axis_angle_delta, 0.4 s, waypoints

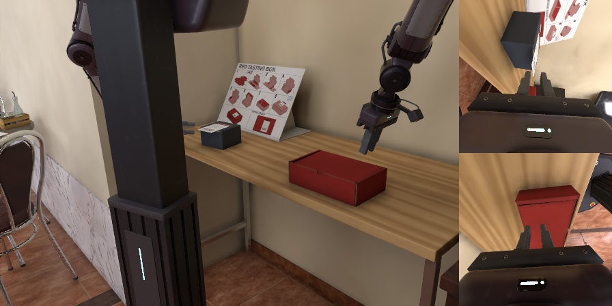R 353 -342 128, 14 28 -95, -94 34 -4, 20. L 445 320 88, 63 -77 -14, 9 -11 99, 20. Base. Camera -666 -568 481, 79 52 -33, 53 -85 -6

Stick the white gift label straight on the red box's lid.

right position: 0.0 0.0 0.0
left position: 2.8 -3.6 -1.2
base: 0.0 0.0 0.0
